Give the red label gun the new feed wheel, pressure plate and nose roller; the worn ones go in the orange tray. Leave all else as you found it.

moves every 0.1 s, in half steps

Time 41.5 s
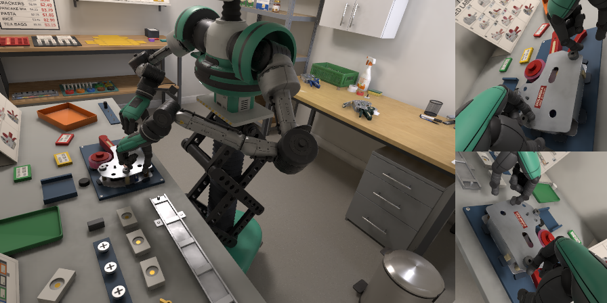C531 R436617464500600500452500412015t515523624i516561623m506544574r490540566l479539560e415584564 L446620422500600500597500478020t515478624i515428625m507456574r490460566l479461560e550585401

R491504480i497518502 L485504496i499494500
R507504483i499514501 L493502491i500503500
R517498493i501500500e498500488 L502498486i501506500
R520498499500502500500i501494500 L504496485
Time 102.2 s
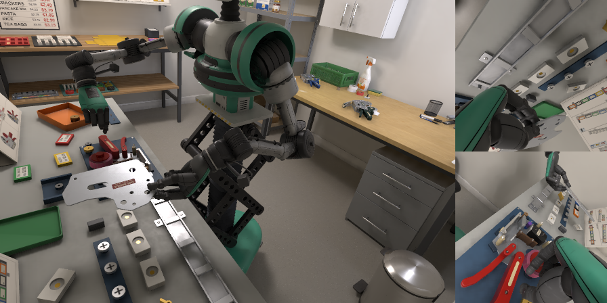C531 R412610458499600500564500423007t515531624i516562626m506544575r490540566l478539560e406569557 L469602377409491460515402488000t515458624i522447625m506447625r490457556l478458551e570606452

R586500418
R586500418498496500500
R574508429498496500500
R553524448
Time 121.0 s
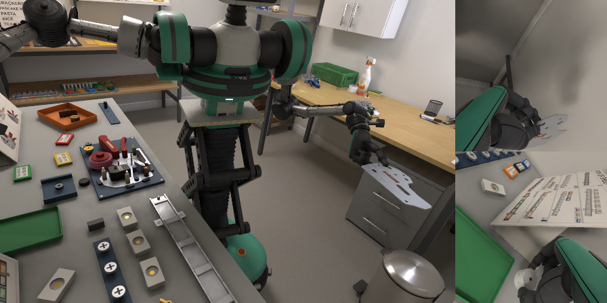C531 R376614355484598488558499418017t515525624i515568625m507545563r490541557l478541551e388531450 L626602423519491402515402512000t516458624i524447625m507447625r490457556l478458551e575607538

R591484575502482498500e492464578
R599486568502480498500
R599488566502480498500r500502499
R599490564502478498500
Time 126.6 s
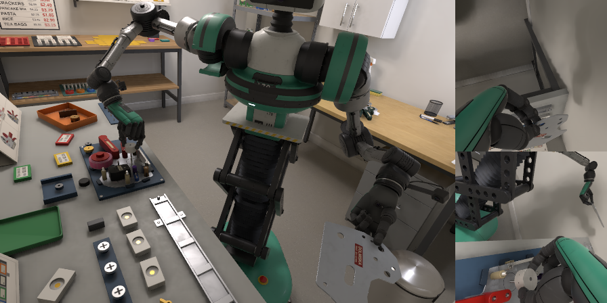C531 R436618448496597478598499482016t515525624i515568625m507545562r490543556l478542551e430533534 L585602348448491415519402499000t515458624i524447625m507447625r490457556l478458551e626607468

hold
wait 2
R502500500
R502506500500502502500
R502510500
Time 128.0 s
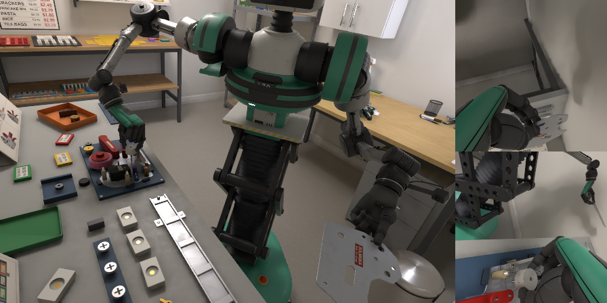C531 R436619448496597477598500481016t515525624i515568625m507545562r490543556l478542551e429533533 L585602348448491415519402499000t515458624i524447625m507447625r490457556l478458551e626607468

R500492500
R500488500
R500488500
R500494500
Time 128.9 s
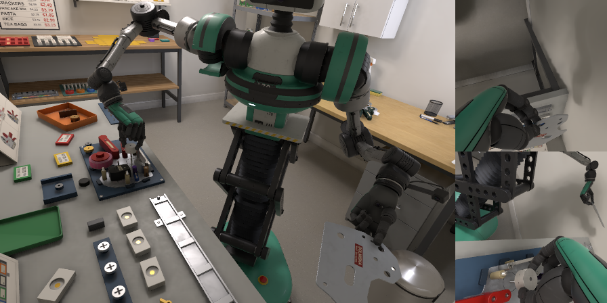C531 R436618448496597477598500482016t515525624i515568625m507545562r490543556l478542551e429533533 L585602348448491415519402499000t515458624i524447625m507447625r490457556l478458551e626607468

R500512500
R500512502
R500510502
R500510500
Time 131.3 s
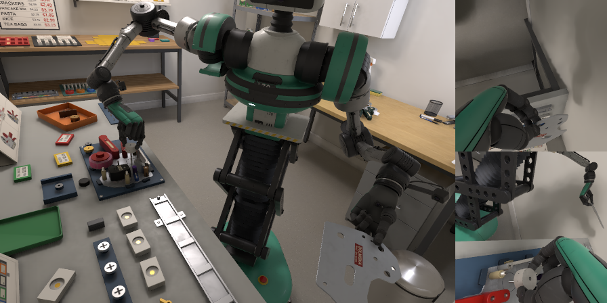C531 R436617448497597477598499482016t517525624i514568626m507545562r490543556l478542551e430533533 L585602348448491415519402499000t515458624i524447625m507447625r490457556l478458551e626607468

hold
hold
hold
R498504500500502498500
R498508500
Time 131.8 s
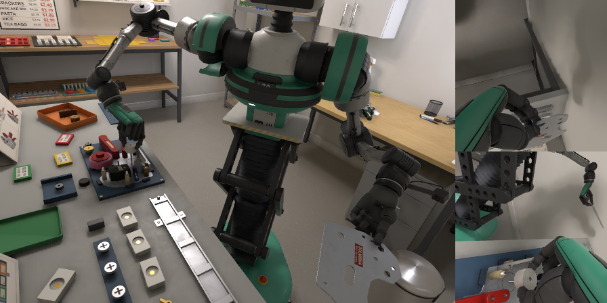C531 R436617448497597477598499482016t516525624i514568626m507545562r490543556l478542551e429533533 L585602348448491415519402499000t515458624i524447625m507447625r490457556l478458551e626607468

R498512500
R500512500
R500512500
R500510502
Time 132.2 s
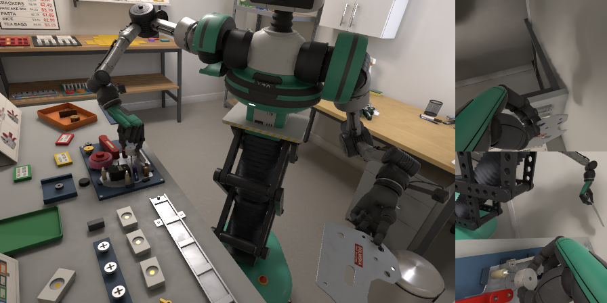C531 R436619448497597477598498481016t516525624i514568626m507545562r490543556l478542551e429534532 L585602348448491415519402499000t515458624i524447625m507447625r490457556l478458551e626607468

R500512502
R500512502
R498512502
R498512502
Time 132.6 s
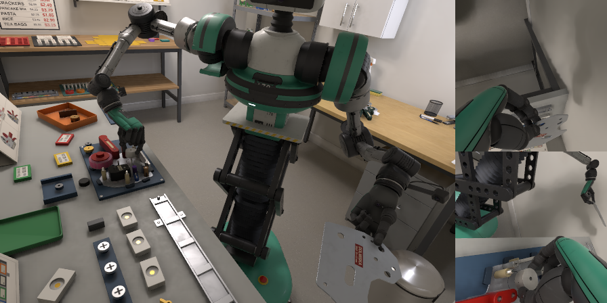C531 R436622448498597477598498481016t515526624i514569626m507545562r490543556l478542551e428534531 L585602348448491415519402499000t515458624i524447625m507447625r490457556l478458551e626607468

R498512502
R500512502
R498514502
R498498502
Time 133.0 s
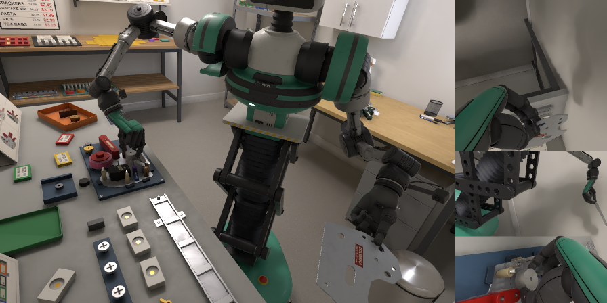C531 R436623448497597477598498481016t513526624i514569626m507545562r490543556l478542551e428535531 L585602348448491415519402499000t515458624i524447625m507447625r490457556l478458551e626607468

Rt505511498
hold
hold
hold
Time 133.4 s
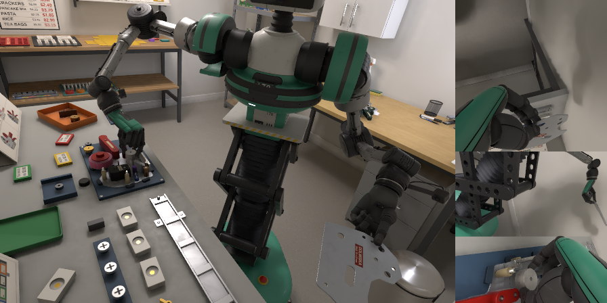C531 R436623447497597477598498482016t514526624i515569626m507545562r490543556l478542551e428535531 L585602348448491415519402499000t515458624i524447625m507447625r490457556l478458551e626607468

hold
R499488504
R500474502
R500466502
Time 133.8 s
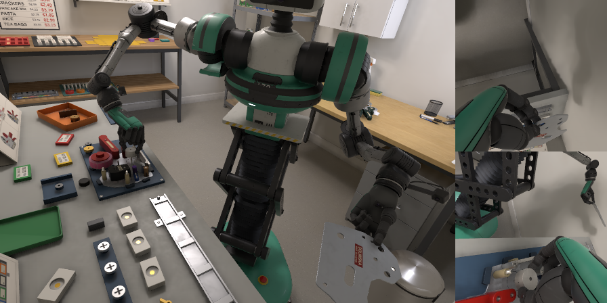C531 R436620448497597477598498481016t516525624i514569626m507545562r490543556l478542551e428534532 L585602348448491415519402499000t515458624i524447625m507447625r490457556l478458551e626607468

R500468500
R500480502
hold
Rt499512497i502486496
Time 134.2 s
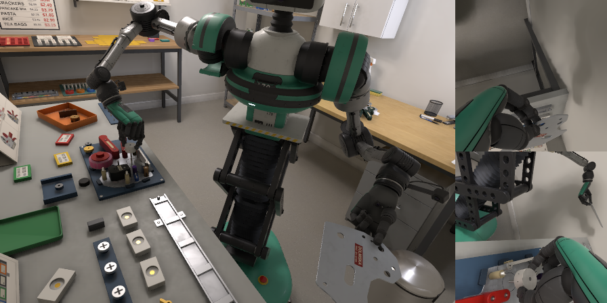C531 R436617448497597477598499481016t517525624i514568626m507545562r490543556l478542551e430533533 L585602348448491415519402499000t515458624i524447625m507447625r490457556l478458551e626607468

hold
R500500498500498500500
R500504498500492500500
R500508498500488502500
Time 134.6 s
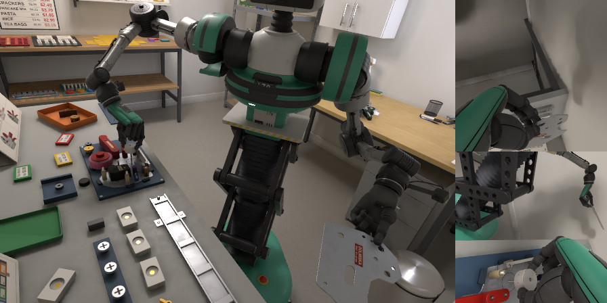C531 R436617448498597477599498485017t516524624i515567625m507545562r490543556l478542551e429533532 L585602348448491415519402499000t515458624i524447625m507447625r490457556l478458551e626607468

R500510498502490502500
R500510498
R502510500
R502510502
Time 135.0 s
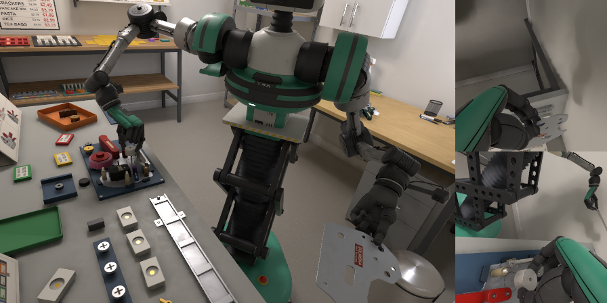C531 R436619447498597478599499488017t516524624i515567625m507545562r490543556l478542551e428535531 L585602348448491415519402499000t515458624i524447625m507447625r490457556l478458551e626607468

R500510502
R500510500
R500510500
R500508500
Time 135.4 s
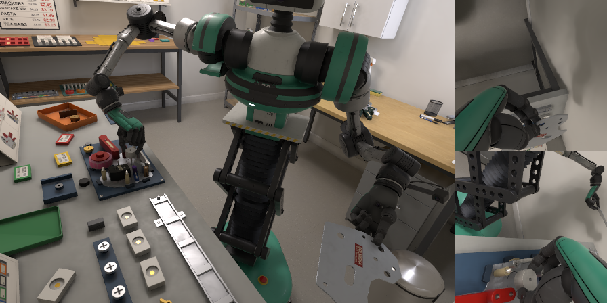C531 R436622447498597478599499488017t516524624i515567625m507545562r490543556l478542551e427535530 L585602348448491415519402499000t515458624i524447625m507447625r490457556l478458551e626607468

R500508500
R500508500
R500506500
hold
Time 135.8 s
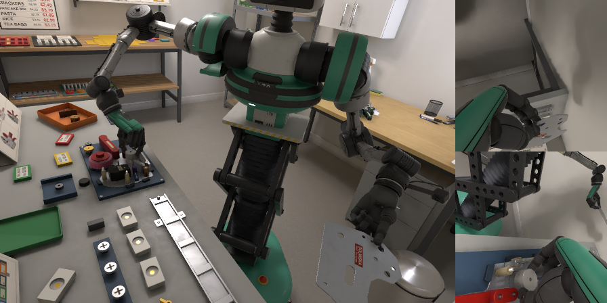C531 R436623447498597478599499488017t515524624i515567625m507545562r490543556l478542551e427536529 L585602348448491415519402499000t515458624i524447625m507447625r490457556l478458551e626607468

hold
hold
R500502500
R500506498
R501508496
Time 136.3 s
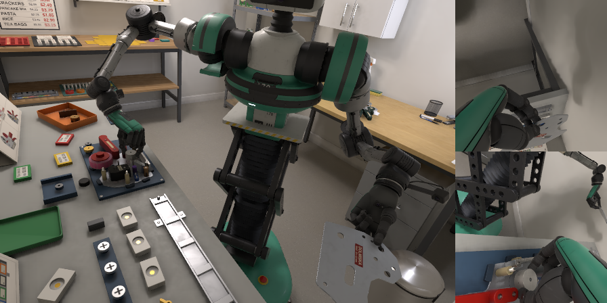C531 R436624447498597478599499488017t515524624i515567625m507545562r490543556l478542551e427536529 L585602348448491415519402499000t515458624i524447625m507447625r490457556l478458551e626607468

R498508498
R498510498
R500512500
R500498500
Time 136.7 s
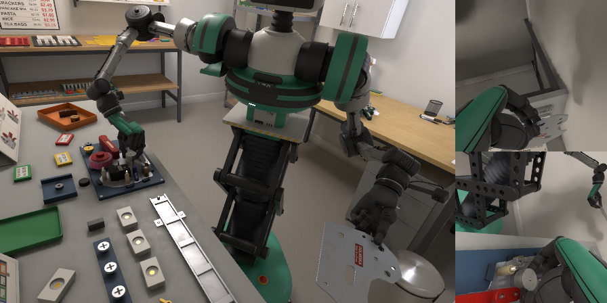C531 R436625447498597478599499488017t515524624i515567625m507545562r490543556l478542551e426536529 L585602349448491415519402499000t515458624i524447625m507447625r490457556l478458551e626607468

hold
hold
hold
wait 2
Rt501510498i502490497
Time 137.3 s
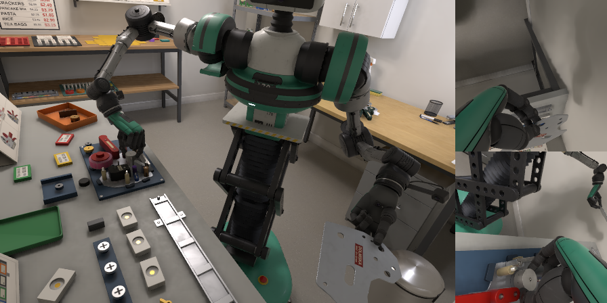C531 R436624447498597478599499488017t515524624i515567625m507545562r490543556l478542551e427536529 L585602348448491415519402499000t515458624i524447625m507447625r490457556l478458551e626607468

R500500498t500503499i500497499
Rt500499500i500501500
Rt500499500i500501500
Rt500498500i500502500
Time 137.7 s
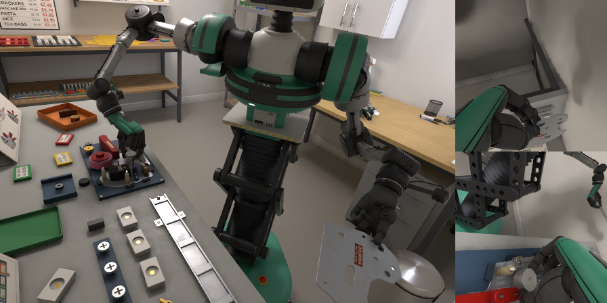C531 R436624447498597478599499488019t515523624i515569625m507545562r490543556l478542551e426536529 L585602348448491415519402499000t515458624i524447625m507447625r490457556l478458551e626607468

Rt500498500i500502500
Rt500498500
R500498500
R500496500i500501500
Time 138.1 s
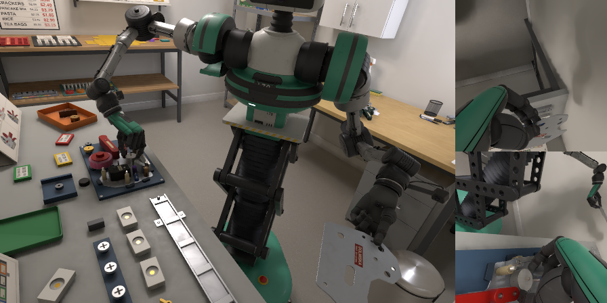C531 R436624447498597478599499488022t515521624i515570625m507545562r490543556l478542551e426536529 L585602348448491415519402499000t515458624i524447625m507447625r490457556l478458551e626607468

R500492498
R500488498t500501500m500499502r500499502l500499501
R500480498m500499506r500498504l500499504
R500472500500502500500m499500507r500496505l501498506
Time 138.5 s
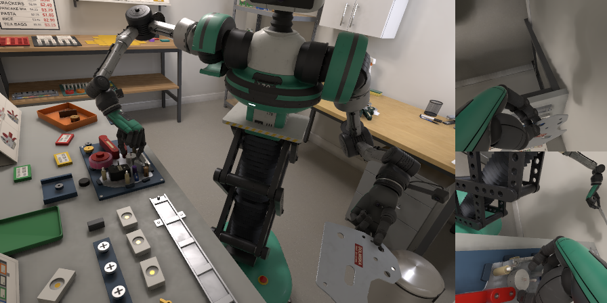C531 R436622446498597478599499488021t515521624i515571625m507544565r490542558l478541552e427536529 L585602348448491415519402499000t515458624i524447625m507447625r490457556l478458551e626607468

R503452496500512498500i500501500m499500506r500498506l500500504
R505438493500520498500m500500506r500500504l500500503
R503454494500516498500m500499504r500501503
R502482498m500500502r500500502l500500502
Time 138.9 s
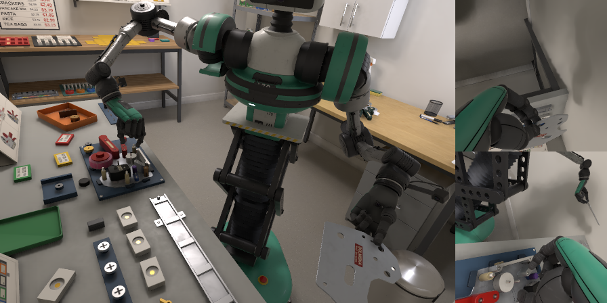C531 R437612446496598478598499478021t515522624i515572625m506543573r490541564l478540557e430532533 L585602348448491415519402499000t515458624i524447625m507447625r490457556l478458551e626607468

R500498500m500500501r500500502
Rr500500502l501500501
Rl501499501
hold
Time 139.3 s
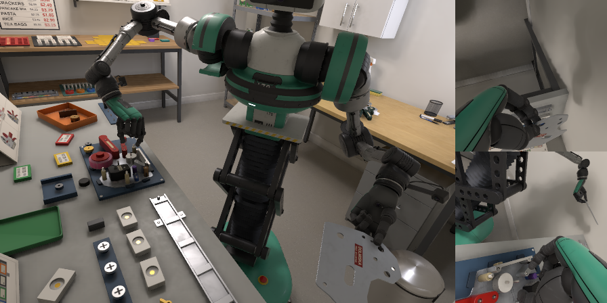C531 R437612446497598479598498478021t515522624i515572625m506543574r490540566l479540559e430532533 L585602348448491415519402499000t515458624i524447625m507447625r490457556l478458551e626607468

R512496478500510498500t500505500i500496500
R530494438503526496500
R547494406503538494500t500505500i500496500
R553496395503542494500t500504500i500496500 Lt507458473m497523485
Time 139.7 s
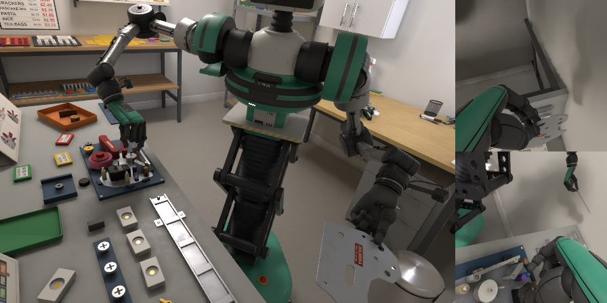C531 R442611435496598481593497463015t515526624i515569625m506543574r490540566l479539559e427535528 L585602349448491415519402499000t515458624i524447625m507447625r490457556l478458551e626607468

R553498395501544494500t500504500i500496500
R555498395501542496500i500495500
R555498395501542496500t500503499i500497499
R555498393501542494500t500501500i500499500
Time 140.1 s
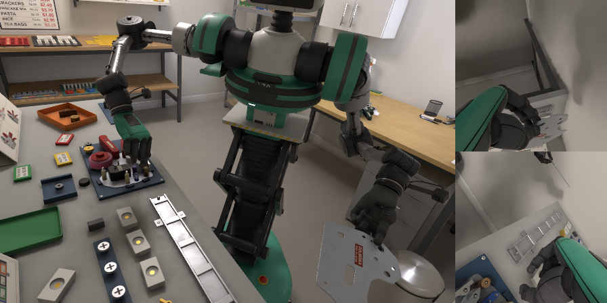C531 R452611414494599485578495438008t515531624i515564625m506543574r490540566l479539559e421545515 L585602348448491415519402499000t516458624i524447625m507447625r490457556l478458551e626607468

R555500393501542494500t500502499i500497499
R555500393501542496500t501506498i501493498m500500498r500500498l500500498e495552400
R555500393501542496500t500499500i500500501m500500501r500499500l500500501e502546395
R555498395501542496500t500501500i500500501m500500501r499500500l500500501
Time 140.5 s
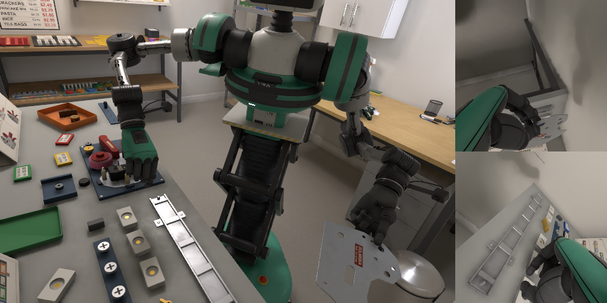C531 R461611395494599488559494420002t516534623i516559624m506543573r490540565l479539558e419556495 L585602348448491415519402499000t516458624i524447625m507447625r490457556l478458551e626607468

R553500395503542496500t500505499i501496499m500501498r500501498l500500499
R553500395502542498500t500497501i500501500m500501500r500501500l501500500
R553500395500542498500r500500501
R553500395500542498500l500500501
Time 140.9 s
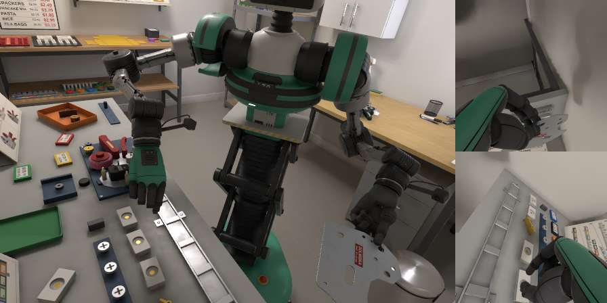C531 R472611374494600493533495406004t515534623i516560625m506544573r490541565l479539559e425564472 L585602348448491415519402499000t516458624i524447625m507447625r490457556l478458551e626607468

R551498393501544496500
R551498395501544496500e574512390
R551500395500542498500
R551498395500542498500
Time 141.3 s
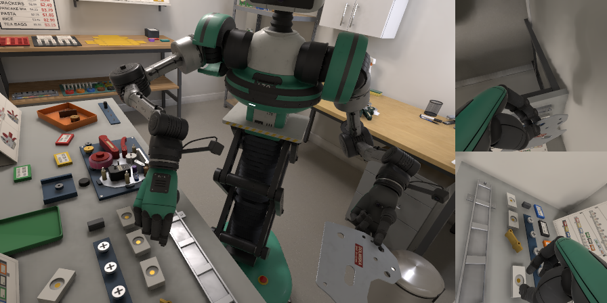C531 R483611350497600496500496400008t515530624i516563625m506544574r490540566l478539560e439567450 L585602348448491415519402499000t516458624i524447625m507447625r490457556l478458551e626607467

R551500395500544498500
R551502395501544496500
R542516413500542498500
R527536444500538498500
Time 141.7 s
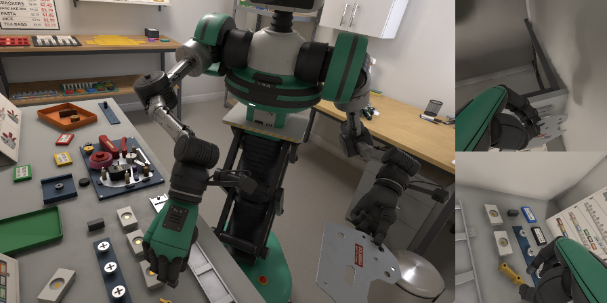C531 R493612330500600500471500404008t515530624i516563625m506544574r490540566l478539560e462566431 L585602348448491415519402499000t516458624i524447625m507447625r490457556l478458551e626607468

R510540473500526500500
R501524492
R498506500498504502500
hold
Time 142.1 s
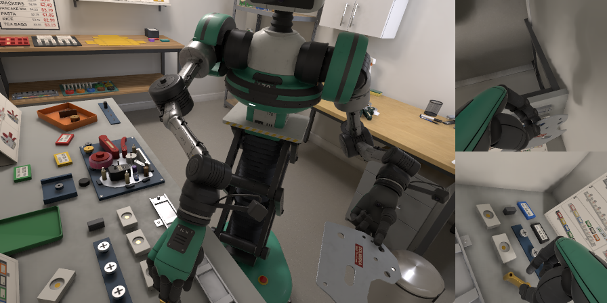C531 R495617326500600500460500408008t515530624i516563625m506544574r490540566l478539560e470566428 L585602348448491415519402499000t516458624i524447625m507447625r490457556l478458551e626607468

hold
hold
R494518497
R488536496502500500500
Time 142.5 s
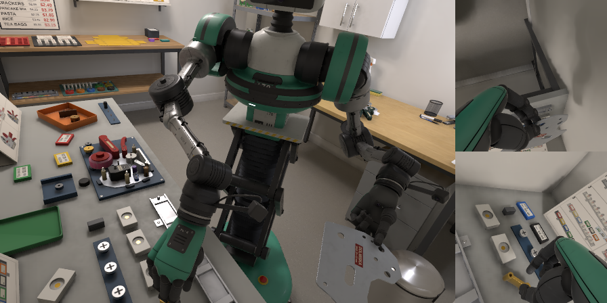C531 R495618326500600499460499409008t515530624i516563625m506544574r490540566l478539560e471566428 L585602348448491415519402499000t516458624i524447625m507447625r490457556l478458551e626607468

R490544496
R496536499
R500530500
R500522502
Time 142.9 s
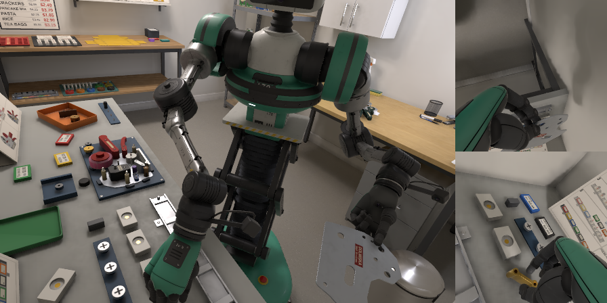C531 R494626325500600501460501409008t515530624i516563625m506544574r490540566l478539560e473569428 L585602348448491415519402499000t516458624i524447625m507447625r490457556l478458551e626607468

R500512502
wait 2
R500500500
hold
Rt500503500i500498500
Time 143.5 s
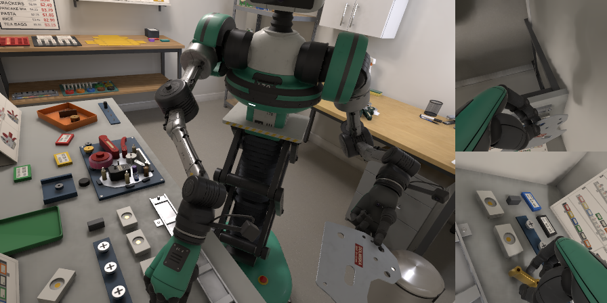C531 R494628326500600500460500409008t515530624i516563625m506544574r490540566l478539560e474569429 L585602348448491415519402499000t516458624i524447625m507447625r490457556l478458551e626607468

Rt500505500i500496500
R502498498498498500500t500505500i500496500
Rt499505500i500495500
R500500500t500504500i501495500
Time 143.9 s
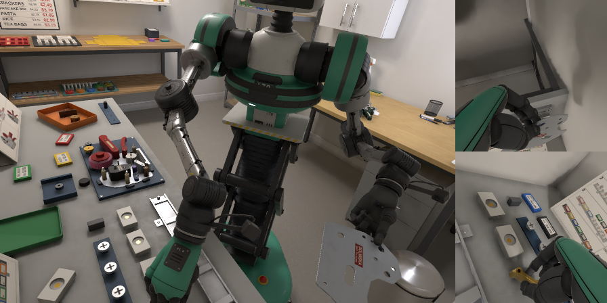C531 R494628325500600500460500408001t515535624i516558625m506544574r490540566l478539560e474569429 L585602348448491415519402499000t516458624i524447625m507447625r490457556l478458551e626607468

Rt500504500i501495500
Rt500504500i501495500
Rt500501499i500498499
Rt501506498i501493497m500500499r500500499l501500499
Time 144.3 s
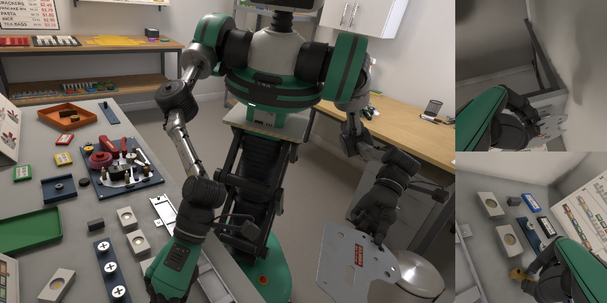C531 R494628325500600500460500408000t515538624i516555626m506544574r490540566l478539560e474569429 L585602348448491415519402499000t516458624i524447625m507447625r490457556l478458551e626607468

Rt501512495i502487494m500500497r500500497l501500497
Rt502516494i503485494
R500496500m500500497r500500497l501500497
R500490500m500500497r500500497
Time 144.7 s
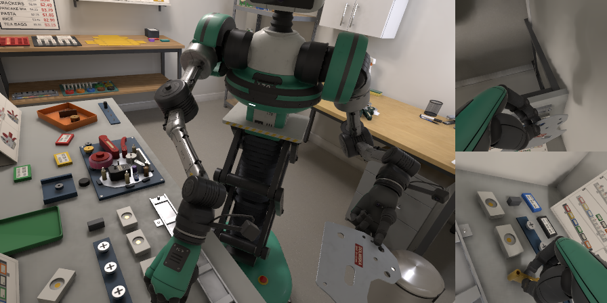C531 R494628325500600500460500408000t515539624i518554625m507544570r490540562l479539556e474569429 L585602348448491415519402499000t516458624i524447625m507447625r490457556l478458551e626607468

R500484500m500500497l500500498
R500478500t502514495m500500497r500500497l500500498e490486496
R500464500
R500450502m500500497r500501497l500501498
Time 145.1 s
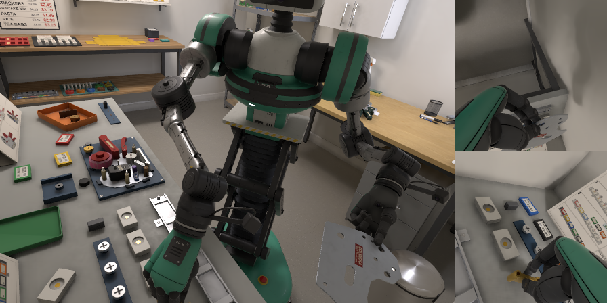C531 R494623325500600499460499408000t515540624i519554625m507544567r490540559l479539554e472567428 L585602348448491415519402499000t516458624i524447625m507447625r490457556l478458551e626607468

R502440502500496498500
R497438506500492498500m500500497r500501498l500501498
R481452533502484500500
R465470565502476500500
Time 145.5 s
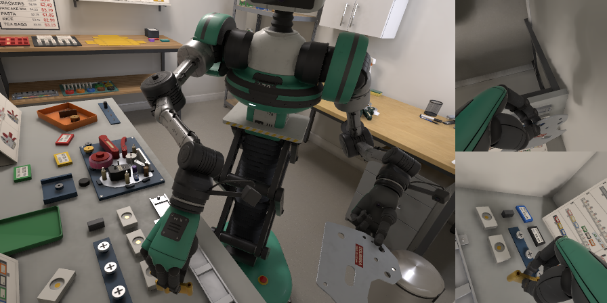C531 R492612329500600500468500405000t515540624i519554625m507544563r490541557l478541552e465565430 L586602348448491415519402499000t516458624i524447625m507447625r490457556l478458551e626607468

R452486590502472500500t503514495m500501499r500501499l500501499
R446496599502472498500e388514580
R443500602502474498500e397506587
R446502601502474498500t503514495r499502499 Lt505458473
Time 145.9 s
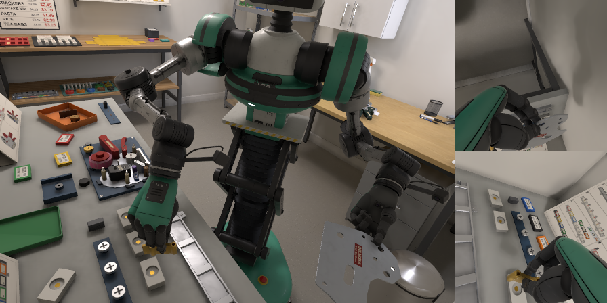C531 R481610349500600499486499401000t515540624i519554625m507545563r490542556l478542551e443568446 L585602348448491415519402499000t516458624i524447625m507447625r490457556l478458551e626607468

R448500599502472498500
R446500599502472498500
R444500600502474498500
R444500600502474498500
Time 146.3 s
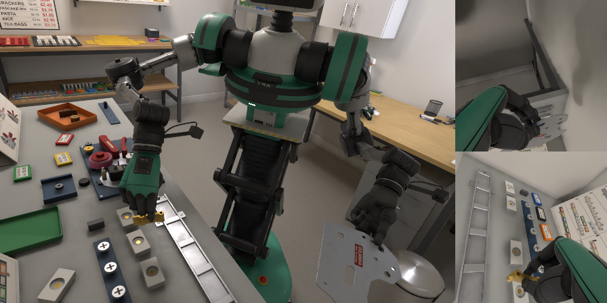C531 R470611369500600499505499400000t515540624i519554625m507545563r490543556l478542551e428567466 L585602348448491415519402499000t515458624i524447625m507447625r490457556l478458551e626606468

R446500601502472498500t504514495
R446498599502472498500
R446500599502474498500
R444500599500474500500
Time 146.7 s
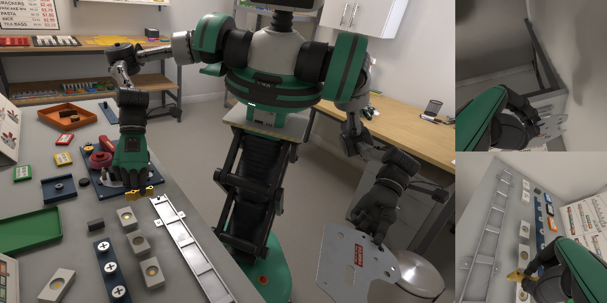C531 R461611387500600500521500402000t516540624i519554625m507545563r490543556l478542551e420560489 L585602348448491415519402499000t515458624i524447625m507447625r490457556l478458551e626606468

R442498598500474500500
R442498600500474498500
R444500600502474498500
R444500599502474500500
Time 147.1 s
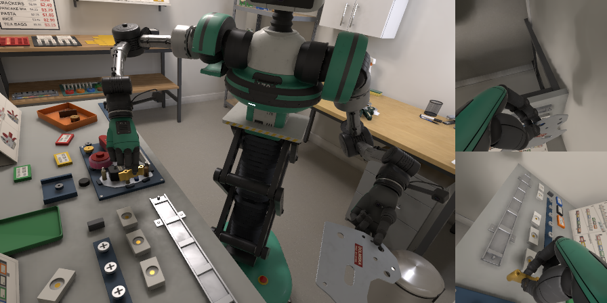C531 R449611409500600500541500409000t516540624i519554625m507545563r490543556l478542551e420548510 L585602348448491415519402499000t515458624i524447625m507447625r490457556l478458551e626606468

R442498598502474500500
R442498598500474498500
R442500598500474498500t505514495e530450569
R445506595502474500500
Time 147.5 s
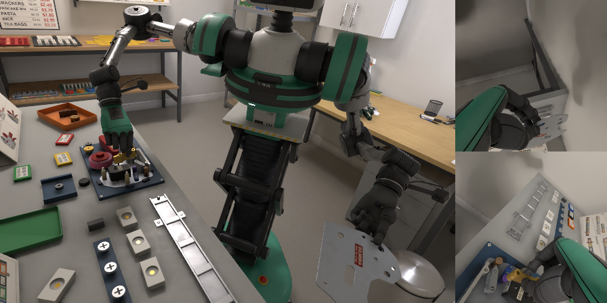C531 R438611429500600499558499418000t517540624i519554625m507545563r490543555l478542551e425536526 L585602348448491415519402499000t515458624i524447625m507447625r490457556l478458551e626607468

R458522572502476500500
R472536546502478500500
R487532520
hold
